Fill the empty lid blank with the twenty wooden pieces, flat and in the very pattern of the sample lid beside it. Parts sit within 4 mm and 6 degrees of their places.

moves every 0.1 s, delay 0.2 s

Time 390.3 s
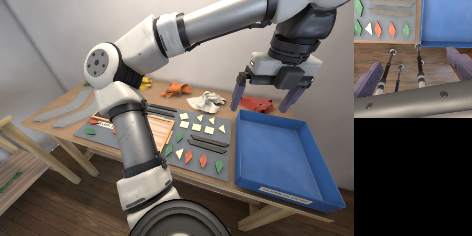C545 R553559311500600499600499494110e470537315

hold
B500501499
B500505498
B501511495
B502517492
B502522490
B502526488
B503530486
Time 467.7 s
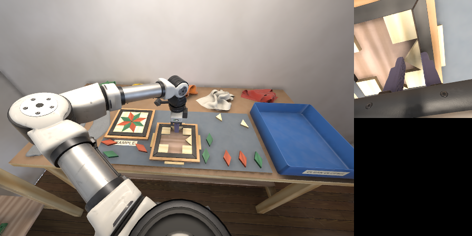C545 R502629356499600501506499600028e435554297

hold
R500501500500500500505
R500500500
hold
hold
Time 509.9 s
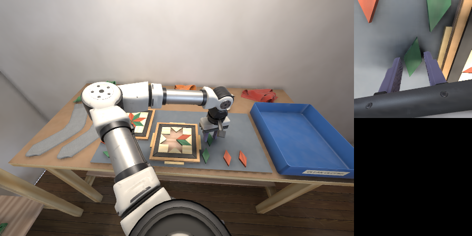C545 R540633343500600500403500474038e455560317

R500500500500500500489
hold
hold
hold
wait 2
R500500500500500500496
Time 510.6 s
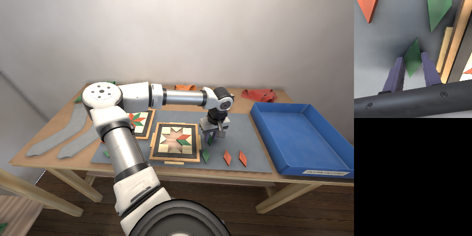C545 R540633343500600500403500474029e455560317

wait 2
R500490500
R498480501500501500500
R490478502500504500500
R479483504500507500500
R465491506500509500500e474503481
R455497508500511500500
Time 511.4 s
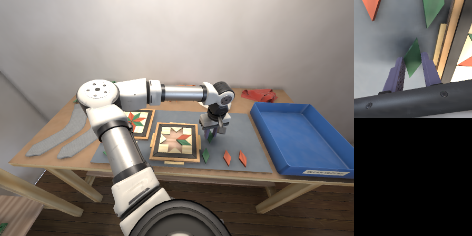C545 R536625344500600501402500479029e451557313

R449500509500511500500
R449500510500511500500
R455502509500511501500
R463505507500510501500
R475507504500507501500
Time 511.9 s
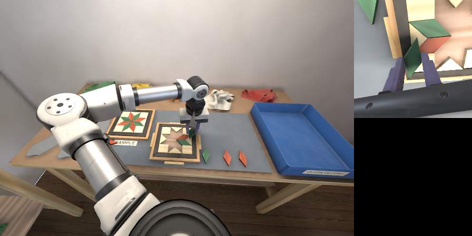C545 R514625348501600500400501497029e435560300

R486508502500505500500
R494505501
hold
hold
hold
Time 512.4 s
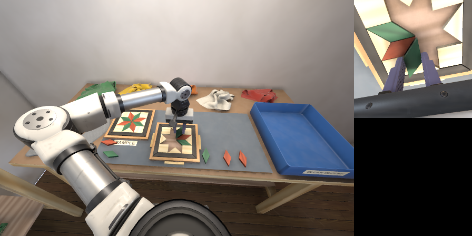C545 R504628350500600500400500507029e431562296

R500502500
R500503501
R500504500
R501504500
R502504501500499500500
R503504503
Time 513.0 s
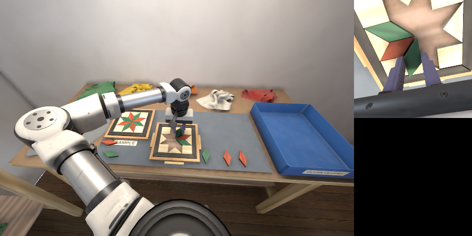C545 R504629350500600500400500507029e432563296

R502503502500499500500
R501501501500499500510
R500500500500500500505
R500500500500500500500
hold
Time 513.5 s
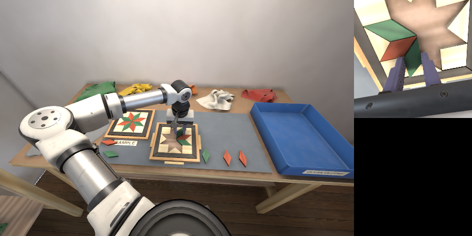C545 R505630350500600500400500506034e432563297

hold
hold
R502492499
R505485497500500500504
R513484494500502500500
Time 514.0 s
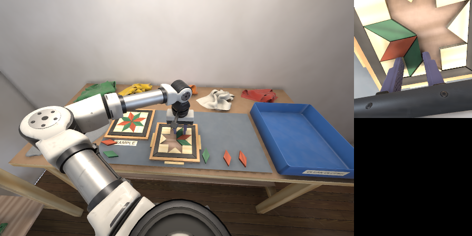C545 R505629350500600500400500505034e432563297

R521489490500504500500
R532495485500506500500e513498515
R541498480500507500500e519499521
R547500477499507500500e524498525
R550500476499507500500e529496527
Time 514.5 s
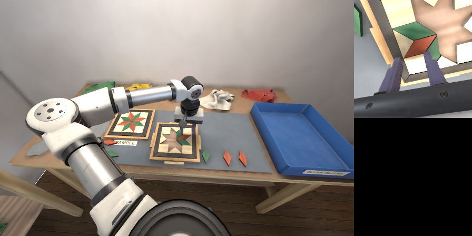C545 R521624343500600500401500514038e438560303

R551500476500507500500e532497528
R551500476500507500500
R551500475500507500500
R551500476500507499500
R550500476500507499500
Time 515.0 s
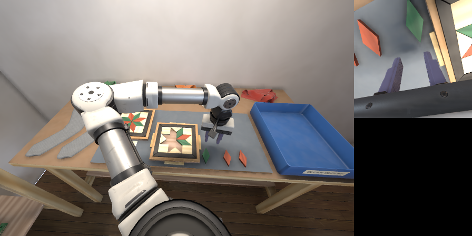C545 R548624330499600500404499527038e456558317

R547500477500507500500
R541502480500506500500
R534505484500506499500
R523507489500505499500
R513507494
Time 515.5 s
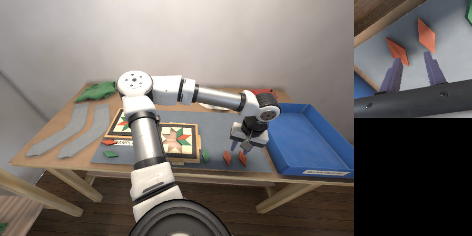C545 R568625320500600500407500537038e478557327

R506505498500501500500
hold
hold
hold
R500506499
R500511499499500500500
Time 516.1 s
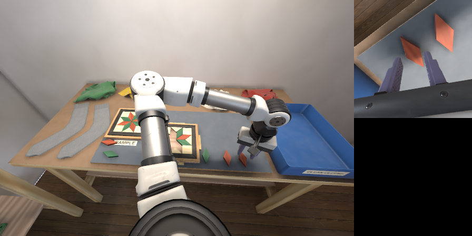C545 R571627319500600500408500539038e482558328

R500513499
R500511500
R500508500
R500504500
R500502500
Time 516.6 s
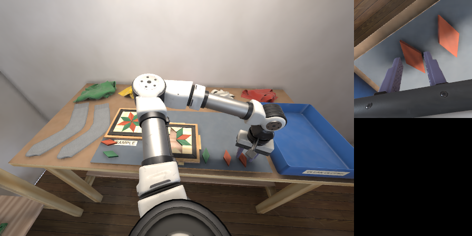C545 R571633318500600500408500539038e483561329

hold
R500500500500500500489
hold
hold
hold
